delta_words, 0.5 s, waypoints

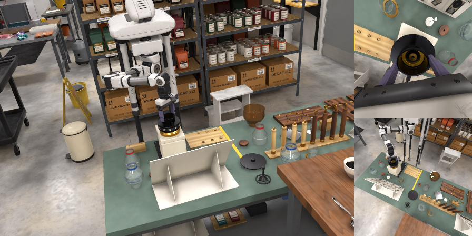R -153 834 1551, -1 100 1, -66 0 -75, 77. Base. Camera 1117, -6 48 88, 99 12 0

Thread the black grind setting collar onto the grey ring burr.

R left 1 down 15 close 10 B500500500
